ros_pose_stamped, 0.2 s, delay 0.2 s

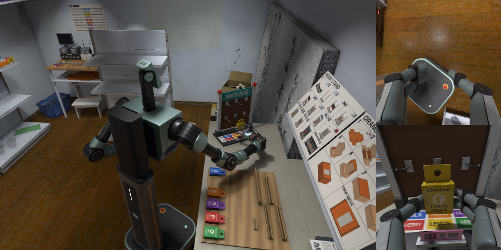R 678 -232 900, 51 85 -9, 86 -51 1, 50, tips 0 -33 145, 12 34 146, -12 34 146. L 53 292 671, -34 14 -93, 82 52 -22, 39, tips 0 29 146, 12 -28 146, -12 -28 147. Base. Camera -678 -848 1878, 65 53 -55, 62 -79 -3
right_pose: {position: {x: 0.6783, y: -0.2323, z: 0.9001}, orientation: {x: -0.641, y: -0.367, z: -0.588, w: 0.330}}
right_gripper: {position: 0.0499}
right_thumb: {thumb_x: 0.0000, thumb_y: -0.0331, thumb_z: 0.1450}
right_index: {index_x: 0.0115, index_y: 0.0339, index_z: 0.1463}
right_middle: {middle_x: -0.0115, middle_y: 0.0338, middle_z: 0.1464}
left_pose: {position: {x: 0.0528, y: 0.2923, z: 0.6712}, orientation: {x: -0.487, y: -0.853, z: 0.023, w: 0.185}}
left_gripper: {position: 0.0395}
left_thumb: {thumb_x: 0.0000, thumb_y: 0.0287, thumb_z: 0.1457}
left_index: {index_x: 0.0115, index_y: -0.0276, index_z: 0.1462}
left_middle: {middle_x: -0.0115, middle_y: -0.0282, middle_z: 0.1468}
base: {forward: 0.0000, left: 0.0000, turn_left: 0.000}

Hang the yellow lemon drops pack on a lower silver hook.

right_pose: {position: {x: 0.6876, y: -0.2146, z: 0.9050}, orientation: {x: -0.643, y: -0.364, z: -0.589, w: 0.328}}
right_gripper: {position: 0.0352}
right_thumb: {thumb_x: 0.0000, thumb_y: -0.0172, thumb_z: 0.1410}
right_index: {index_x: 0.0115, index_y: 0.0203, index_z: 0.1435}
right_middle: {middle_x: -0.0115, middle_y: 0.0192, middle_z: 0.1434}
left_pose: {position: {x: 0.0530, y: 0.2926, z: 0.6712}, orientation: {x: -0.487, y: -0.853, z: 0.023, w: 0.184}}
left_gripper: {position: 0.0396}
left_index: {index_x: 0.0115, index_y: -0.0280, index_z: 0.1462}
left_middle: {middle_x: -0.0115, middle_y: -0.0281, middle_z: 0.1469}
